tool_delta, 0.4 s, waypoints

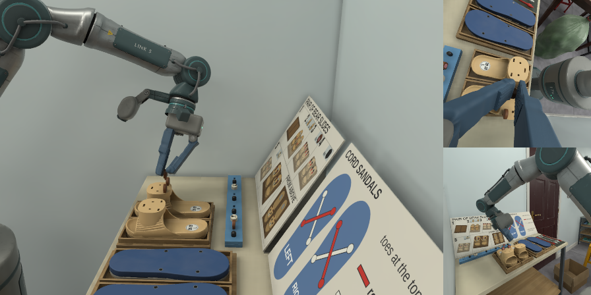R -137 375 883, -26 85 -46, -97 -22 14, 6. Base. Camera 517, 0 34 94, 100 0 0

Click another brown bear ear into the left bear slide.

R508499508500500500499 B500500500
